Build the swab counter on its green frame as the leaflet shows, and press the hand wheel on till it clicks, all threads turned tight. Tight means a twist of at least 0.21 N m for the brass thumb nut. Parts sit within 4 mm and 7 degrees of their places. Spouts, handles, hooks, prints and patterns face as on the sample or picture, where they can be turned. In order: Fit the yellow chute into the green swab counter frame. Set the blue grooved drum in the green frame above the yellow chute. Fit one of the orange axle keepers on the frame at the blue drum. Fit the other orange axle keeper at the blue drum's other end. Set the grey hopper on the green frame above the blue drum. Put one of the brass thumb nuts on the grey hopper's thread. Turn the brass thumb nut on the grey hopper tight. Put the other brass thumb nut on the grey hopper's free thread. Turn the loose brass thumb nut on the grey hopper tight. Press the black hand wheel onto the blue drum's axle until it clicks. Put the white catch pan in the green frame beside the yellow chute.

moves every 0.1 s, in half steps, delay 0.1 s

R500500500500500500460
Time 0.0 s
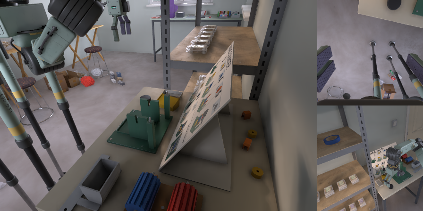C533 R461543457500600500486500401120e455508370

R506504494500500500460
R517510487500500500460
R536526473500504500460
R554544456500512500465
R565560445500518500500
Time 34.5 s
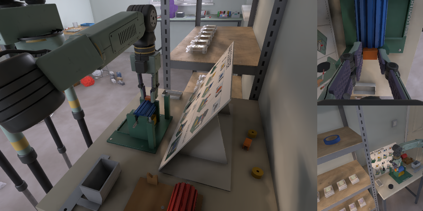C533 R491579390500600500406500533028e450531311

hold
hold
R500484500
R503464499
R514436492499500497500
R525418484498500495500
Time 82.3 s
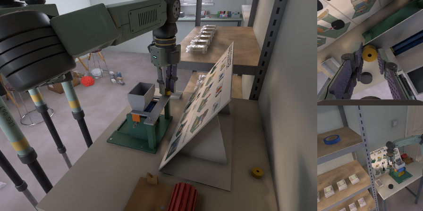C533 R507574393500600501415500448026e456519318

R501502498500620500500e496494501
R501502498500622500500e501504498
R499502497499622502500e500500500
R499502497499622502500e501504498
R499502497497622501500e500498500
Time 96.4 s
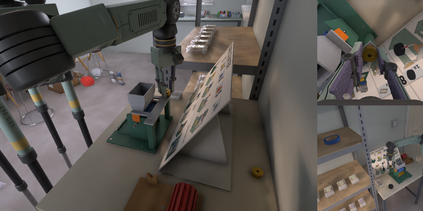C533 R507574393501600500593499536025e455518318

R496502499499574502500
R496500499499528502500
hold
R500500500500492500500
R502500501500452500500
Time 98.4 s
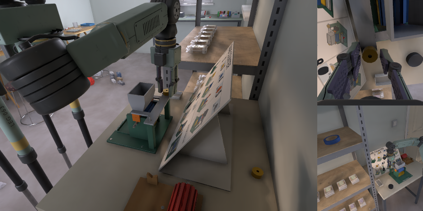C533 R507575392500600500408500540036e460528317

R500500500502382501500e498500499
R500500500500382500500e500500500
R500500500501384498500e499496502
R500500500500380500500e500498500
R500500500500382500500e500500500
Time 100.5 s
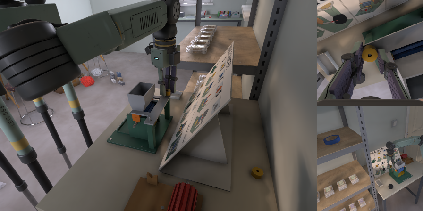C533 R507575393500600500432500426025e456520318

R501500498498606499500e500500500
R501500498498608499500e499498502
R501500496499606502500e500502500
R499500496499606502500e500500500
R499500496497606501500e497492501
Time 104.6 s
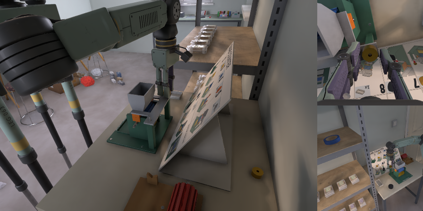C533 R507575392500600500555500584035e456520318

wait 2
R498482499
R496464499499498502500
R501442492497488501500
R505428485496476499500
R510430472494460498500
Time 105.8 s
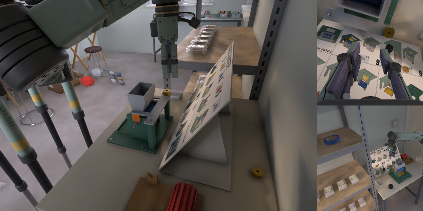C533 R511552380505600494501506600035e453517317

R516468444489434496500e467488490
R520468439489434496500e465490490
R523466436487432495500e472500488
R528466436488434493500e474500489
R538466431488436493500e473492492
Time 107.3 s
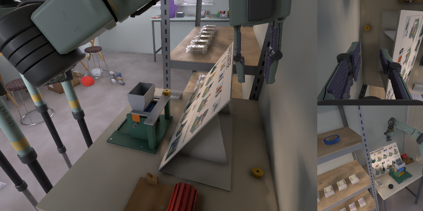C533 R549536334518598494407519531035e459517320

R533584491502502507500
R525586494502502507500
R521588495502502507500
R521586495502502505500
R521588495502502505500
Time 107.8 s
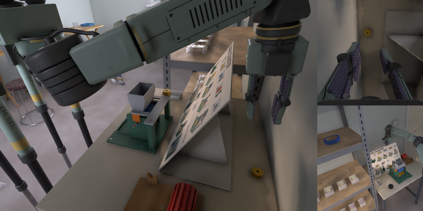C533 R557558331511599496406512533035e466527322

R521586495502500507500
R524584494502500507500
R521566495502500507500
R515546495502502505500
R510522497
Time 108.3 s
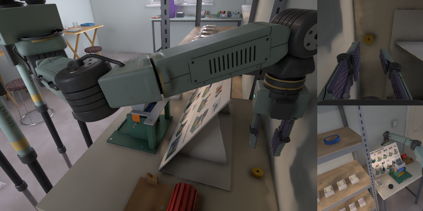C533 R563581329504600498406504534035e472537324

R503508497500500500500
hold
hold
hold
Re493468502
Re492446505
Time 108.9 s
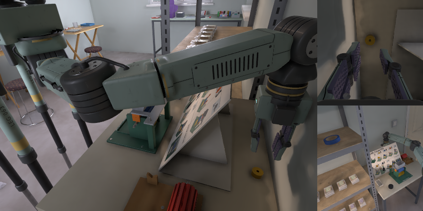C533 R564583329503600499406504534035e473538325

Re492438510
Re495444513
Re498446516
Re499446521
Re499446525
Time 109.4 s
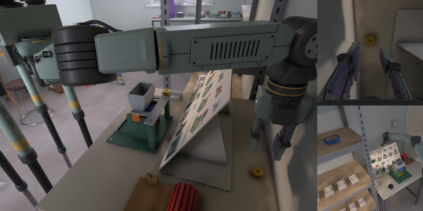C533 R564583329503600499406504534035e472524327

Re500450528
Re504452531
Re505458532
Re507460534
hold
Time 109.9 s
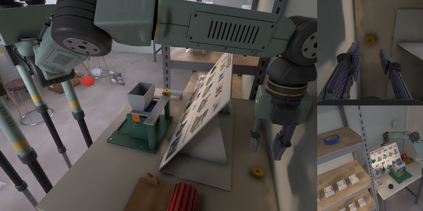C533 R564582329503600499406504534035e472511335

hold
Re501496504
hold
hold
R500516500e501512492
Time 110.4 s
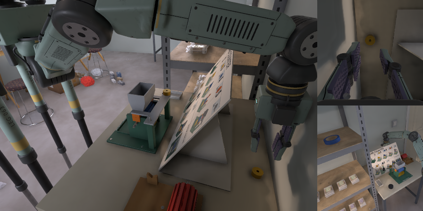C533 R564582329504600499406504534035e473508338

R500536500e501526481
R501558498e502542471
R503568499e505552470
R502564501e504552472
R502548501e501542479
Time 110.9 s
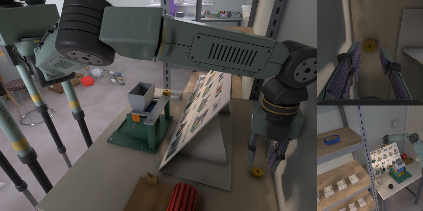C533 R564595329503600499406503534035e473515333

R503522499e500522489
hold
R500500500
hold
hold
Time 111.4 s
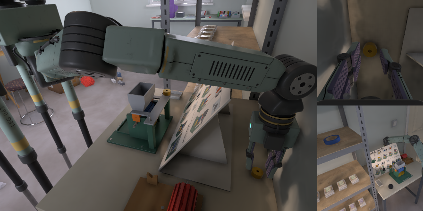C533 R565599329503600499406504534035e474521331

Re504484512
Re508468524
Re511464529
Re510466531
Re512470532
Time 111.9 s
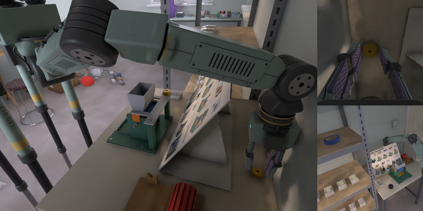C533 R565599329503600499406504534035e475516335

Re511472534
Re511474534
hold
hold
hold
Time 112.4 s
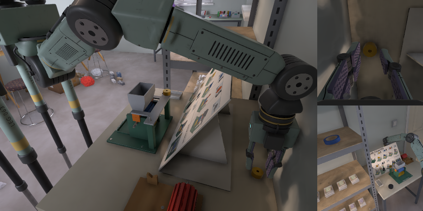C533 R565599329503600499406504534035e477510342

hold
R500508500500498500500
R502518501
R502518501500498500500
R500512500e500512489
hold
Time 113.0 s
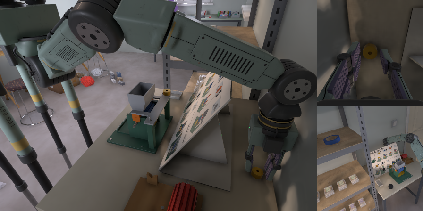C533 R565602329503600499406504533035e478511342

hold
hold
R500500500500500500484
hold
hold
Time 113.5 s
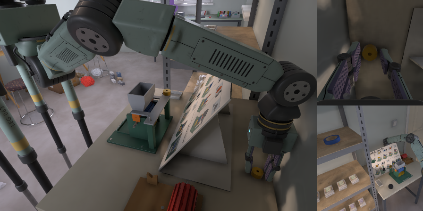C533 R565602329503600499406504533033e478512341

hold
hold
hold
R500500500500500500493
R500500500500500500504
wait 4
R499482502
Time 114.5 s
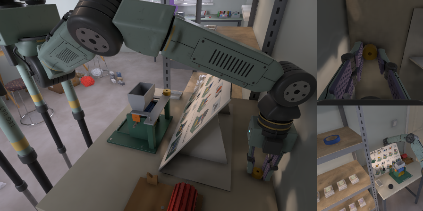C533 R565602329503600499406504533026e478512341

R495464502499500497500e483488488
R489438502498500495500e465474479
R483422505498500493500e455468473
R483410506e456470475
R485412507499500497500e460484475
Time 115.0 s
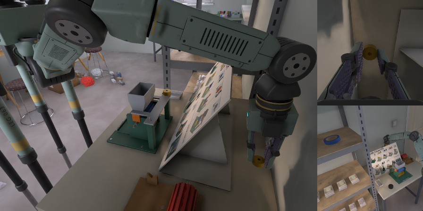C533 R562589330507600497406508533026e471507337

R487414506e468496476
R488412504501500498500e473502475
R486412503501500498500e477504477
R485412505499500497500e480506478
R483416506499500497500e483508481
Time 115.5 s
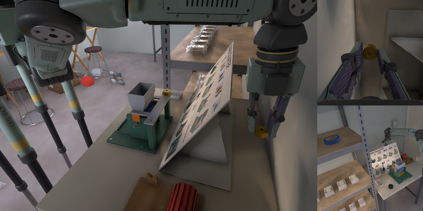C533 R558565331510599497406510533026e463505331

R481416506499500496500e483510481
R478414507498500493500e484512479
R473416509496500492500e478512477
R460418515495500490500e471510475
R446420521496500488500e455500473
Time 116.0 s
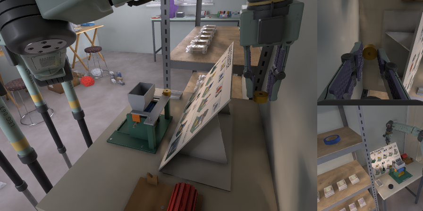C533 R552543333516599494407517532026e457507325

R427438526497502490500e444504467
R409460533498504493500e433508463
R399494538501506498500e426510463
R396518539503508503500
R396536539505512510500
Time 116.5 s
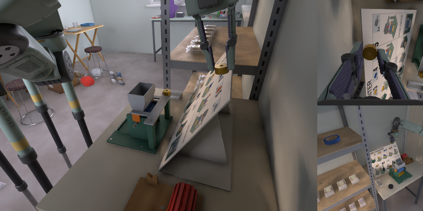C533 R530532341523597491410525535026e441509316

R399546538508514514500
R403556537511514517500
R408564537510516519500
R413576534511518521500
R422584533511518521500
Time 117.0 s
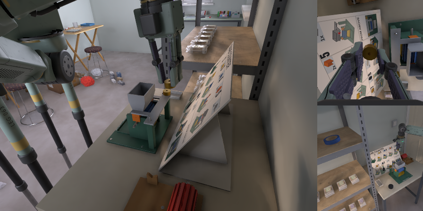C533 R505545350512599494413513548026e425512310

R440592525510514519500
R460596517508510514500
R479578510
R492552504501502503500
R497526501
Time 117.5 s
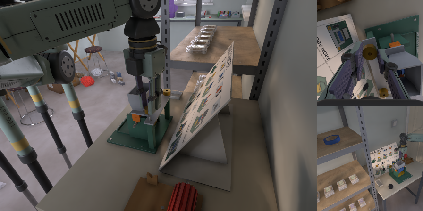C533 R494566355500600500418501557026e419520306

hold
R500500500
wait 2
R502500501
R504502501
R504506501
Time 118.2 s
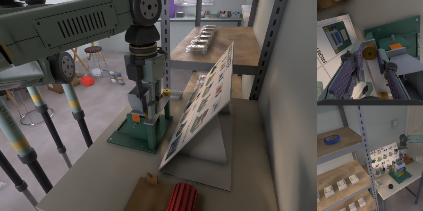C533 R494569355500600500418500557026e419521306

R502510501
R500512500
R500514500
hold
hold
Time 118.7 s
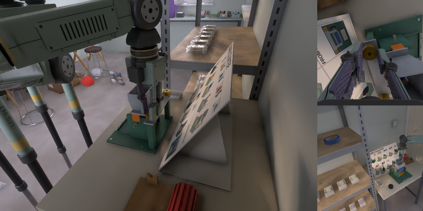C533 R494571355500600500418501557026e419522306

hold
R498500499
R500490500500500500500
hold
R499496502
